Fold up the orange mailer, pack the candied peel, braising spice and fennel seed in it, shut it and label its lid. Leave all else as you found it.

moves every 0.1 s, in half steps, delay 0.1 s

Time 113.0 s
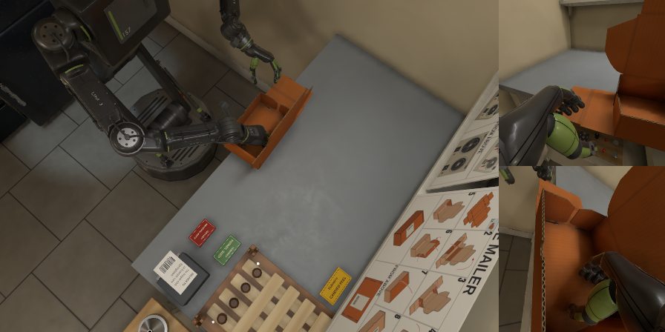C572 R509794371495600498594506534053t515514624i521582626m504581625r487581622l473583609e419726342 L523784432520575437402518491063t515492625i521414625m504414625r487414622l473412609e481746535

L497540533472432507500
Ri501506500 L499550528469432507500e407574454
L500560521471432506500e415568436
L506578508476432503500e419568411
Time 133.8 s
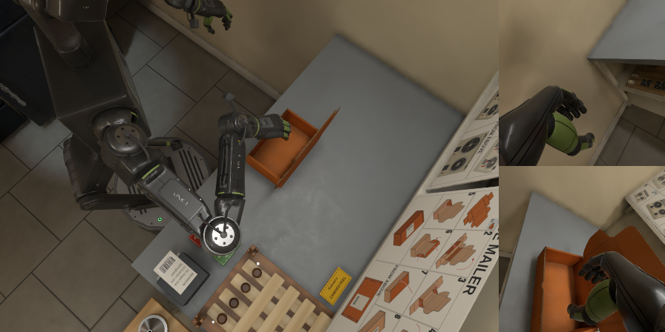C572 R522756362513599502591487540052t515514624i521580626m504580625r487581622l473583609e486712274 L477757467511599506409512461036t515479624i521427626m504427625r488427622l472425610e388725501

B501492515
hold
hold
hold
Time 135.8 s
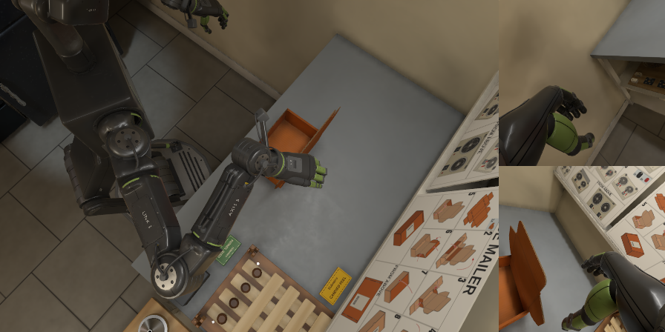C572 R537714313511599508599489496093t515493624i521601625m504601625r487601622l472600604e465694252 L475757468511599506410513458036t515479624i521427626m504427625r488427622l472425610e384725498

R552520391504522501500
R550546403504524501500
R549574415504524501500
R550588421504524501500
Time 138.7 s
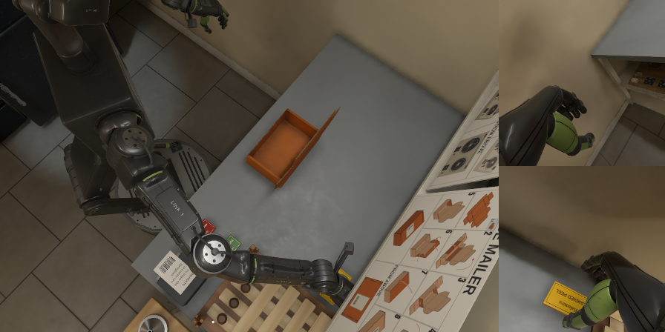C572 R578779246512598515577500437080t516500624i521594626m504595625r487595622l472596607e480707262 L475757468511599506410513458036t515479624i521427626m504427625r488427622l472425610e384724498

R494560500t499512500i500489500m500488500r500489500l500490502
R497554500t499511500i500488500m500488500r500488500l500487501
R496548502t500505500m500495500r500490500
R496530502t500503500m500495500
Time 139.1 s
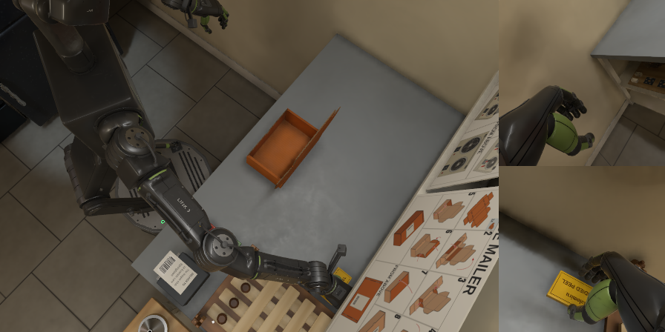C572 R577792246512598515578500437050t515515624i521579626m504580625r487580622l473580611e483712266 L475757468511599506410512458036t515479624i521427626m504427625r488427622l472425610e383724498

Rt500499500i500499500m500499500r500499500l500498499
Rt500509500i500497500m500498500l500497500
Rt500511499i500495500
Rt500512498i500494499m500498499
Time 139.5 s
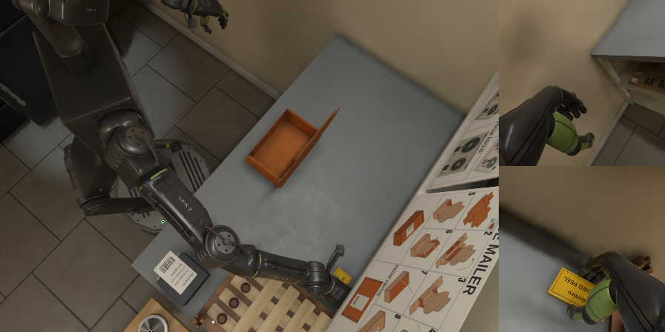C572 R577795246512598515578500437052t515513625i521579626m504579625r487579622l473576609e484715268 L475757468511599506410512458036t515479624i521427626m504427625r488427622l472425610e384724498

Rt500513498i500493499m500497499l500499500
Rt500514498m500496499
Rt500515498i500492499r500498500
hold
Rt500517498i499491499
Rt500518498i499490499m500495500
R497496500
R497480500
R497460500
R497438500
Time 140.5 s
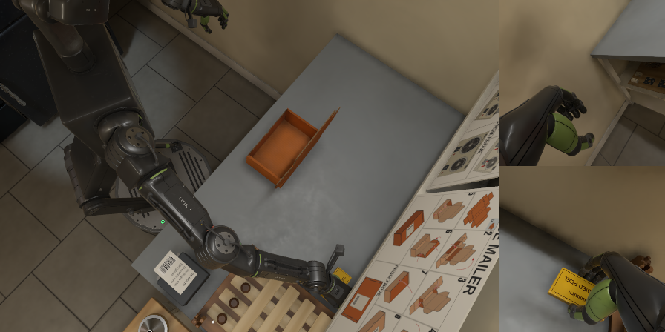C572 R577794246512598515578500437050t515514624i521579625m504579626r487579622l473575609e484714267 L475757468511599506410512458036t515479624i521427626m504427625r488427622l472425610e384724498

R497426500
R496422502
R497426503
R499454501
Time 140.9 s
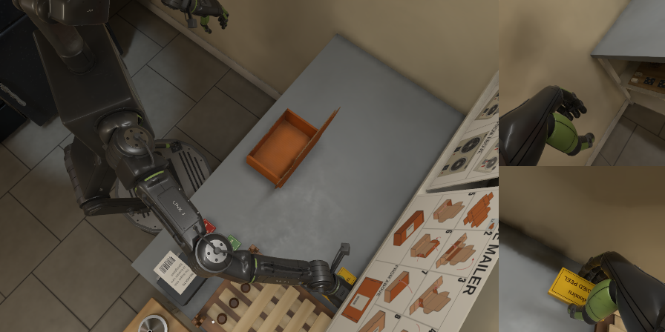C572 R577780246512598515578500437050t515514624i521579625m504579626r487579622l473575609e480707262 L475757468511599506410513458036t515479624i521427626m504427625r488427622l472425610e383724498

R499482501
hold
hold
hold
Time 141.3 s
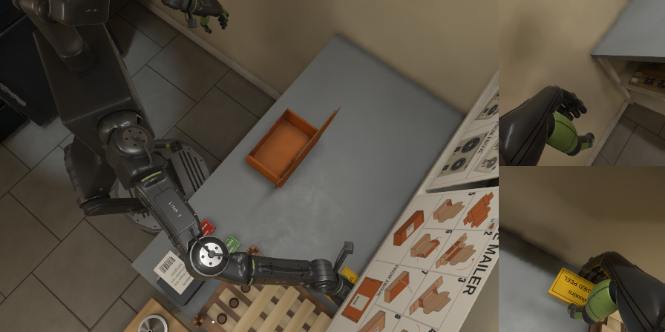C572 R577775246512598515578500437050t515514624i521579625m504579626r487579622l473575609e479705261 L475757468511599506410512458036t515479624i521427626m504427625r488427622l472425610e383724498

hold
hold
R494496500
Rt500516498i500490499m501495499
R497496500
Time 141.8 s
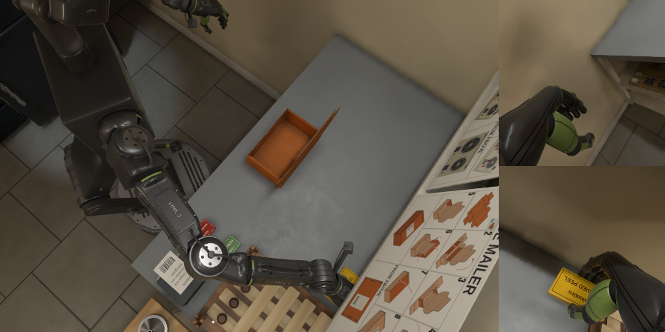C572 R577774246512598515578500437050t515514624i521579625m504579626r487579622l473575609e478705261 L475757468511599506410512458036t515479624i521427626m504427625r488427622l472425610e383724498

hold
hold
B499502495
Rt500517498 B495508481
B490517463
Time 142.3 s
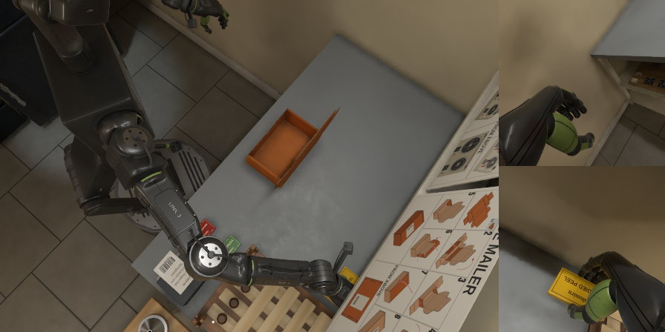C572 R576775245512598515578500437050t515514624i521579626m504579626r487579622l473575609e478705261 L475757468511599506410512459036t515479624i521427626m504427625r488427622l472425610e384724498

B487523449
B486525445
B487523450
B490517463
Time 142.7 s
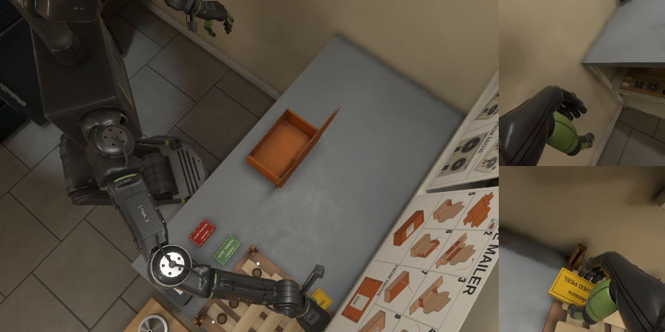C572 R550774228514598513568500427050t515514624i521579626m504579626r487579622l473575609e454705256 L479757463512599505405513471036t515479624i521427626m504427625r488427622l472425610e392724505

B496508482
hold
hold
hold
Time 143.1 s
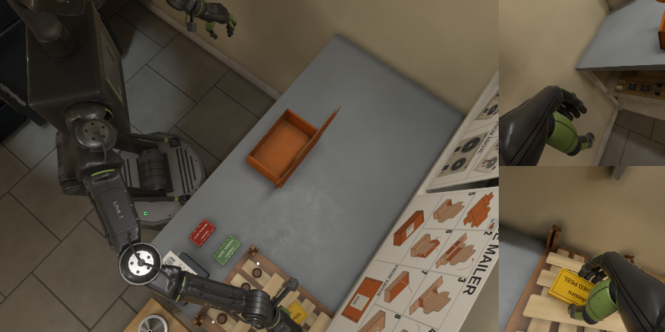C572 R536774222515598512563500423050t515514624i521579626m504579626r487579622l473575609e443705257 L481757461512599504403513477036t515479624i521427626m504427625r488427622l472425610e398724508

hold
hold
hold
hold
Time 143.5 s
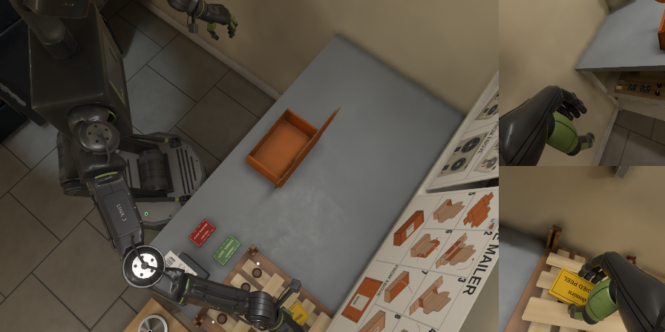C572 R536774221515598512563500423050t514514624i521579626m504579626r487579622l473575609e443705256 L482757460512599504403513477036t515479624i521427626m504427625r488427622l472425610e398724508

hold
hold
R477452528500498500500
R457404553
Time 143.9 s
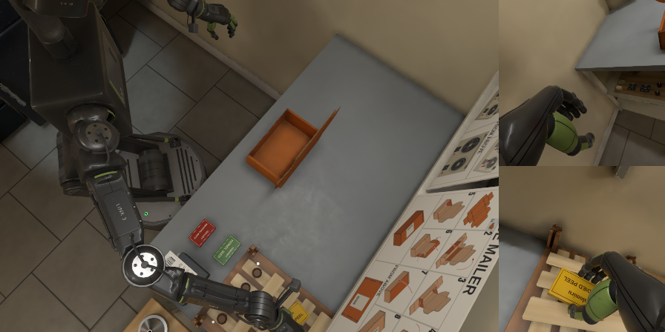C572 R537775222515598512563500423050t514514624i521579626m504579626r487579622l473575609e443705256 L482757460512599504403512477036t515479624i521427626m504427625r488427622l472425610e398724508

R445380564499496499500
R445382567t501516498i500491499m500495499r501497499
R447384568501496501500
R450384568501494501500
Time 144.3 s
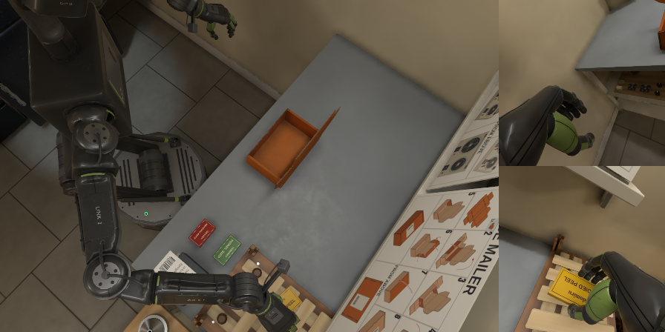C572 R527753234515598512565499424050t515514624i521579626m504579626r487579622l473575609e427695250 L481757460512599504403513477036t515479624i521427626m504427625r488427622l472425610e398724508

R451384566501494501500r500498500
R448382566501496501500
R444386571501496501500e470498497
R442394574501494501500
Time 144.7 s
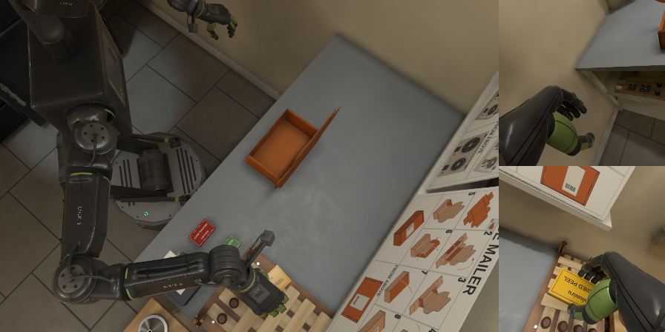C572 R517729247514598512567499426050t515514625i521579626m504579626r488579622l473575609e416690249 L482757460512599504403512477036t515479624i521427626m504427625r488427622l472425610e398724508

R434428588
R422464605501496501500
R415482612501494501500
R417488613
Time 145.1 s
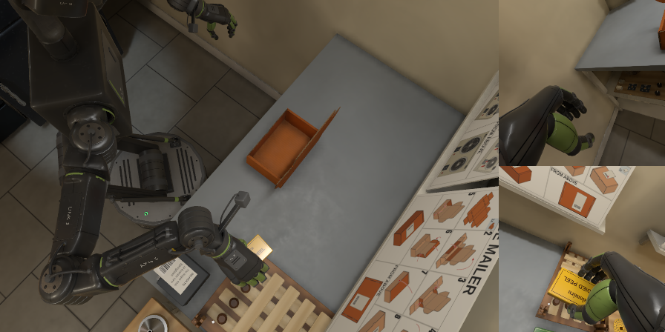C572 R503714266514598513569500428050t515514625i521579626m504579626r488579622l473575609e410689249 L482757460512599504403512477036t515479624i521427626m504427625r488427622l472425610e398724508

R438502614501496501500
R465518611500496503500
R508542607500494503500
R545564602501494501500
